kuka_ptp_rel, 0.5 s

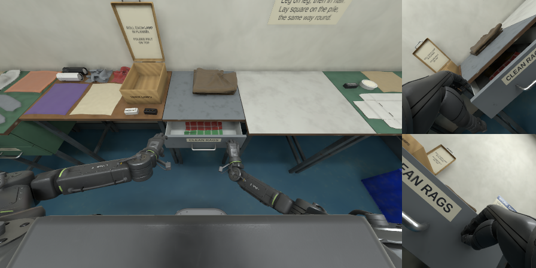R joints 9 26 -54 72 -97 -47 134, 516 -157 706, 79 4 -61, 61 3 79, 0, tips 12 33 104, 18 41 105, 4 39 104, -11 42 102, -23 44 91. L joints 36 59 -82 131 -14 -69 88, 423 171 837, 33 -2 -94, -94 6 -33, 70, tips 13 2 104, 18 -81 105, 3 -81 105, -11 -81 102, -23 -79 90. Torso joints 730. Base. Head 0 56. Camera 123 0 1389, 56 0 -83, 0 -100 0

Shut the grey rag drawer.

R: PTP_REL {A1 6.50, A2 -3.42, A3 -0.36, A4 -8.45, A5 -0.02, A6 3.62, A7 2.99}
R: GRIP(0.5)
L: PTP_REL {A1 -0.03, A2 0.03, A3 -0.01, A4 0.06, A5 -0.06, A6 -0.03, A7 0.02}
L: GRIP(70.2)
